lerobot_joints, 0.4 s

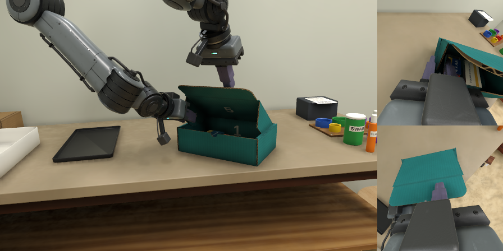R joints -39 4 -52 117 65 -35 -20, 197 -59 211, 50 -4 -86, -8 -100 0, 0. L joints -14 17 -76 73 68 -4 38, 240 91 100, 90 -5 -44, -2 -100 8, 26. Torso joints 714. Base. Camera -501 -320 317, 84 46 -28, 47 -88 -4
{"right_j1.pos": -39.1, "right_j2.pos": 3.7, "right_j3.pos": -51.6, "right_j4.pos": 117.3, "right_j5.pos": 65.5, "right_j6.pos": -35.1, "right_j7.pos": -19.8, "right_grip.pos": 0, "left_j1.pos": -14.4, "left_j2.pos": 17.4, "left_j3.pos": -76.1, "left_j4.pos": 73.5, "left_j5.pos": 67.8, "left_j6.pos": -4.1, "left_j7.pos": 37.7, "left_grip.pos": 28, "t1.pos": 713.7, "forward.pos": 0.0, "left.pos": 0.0, "turn_left.pos": 0.0}

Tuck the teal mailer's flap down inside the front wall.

{"right_j1.pos": -39.2, "right_j2.pos": 3.9, "right_j3.pos": -51.7, "right_j4.pos": 116.2, "right_j5.pos": 64.7, "right_j6.pos": -34.5, "right_j7.pos": -18.3, "right_grip.pos": 0, "left_j1.pos": -19.7, "left_j2.pos": 23.9, "left_j3.pos": -76.8, "left_j4.pos": 84.8, "left_j5.pos": 70.1, "left_j6.pos": -5.0, "left_j7.pos": 31.9, "left_grip.pos": 28, "t1.pos": 713.6, "forward.pos": 0.0, "left.pos": 0.0, "turn_left.pos": 0.0}
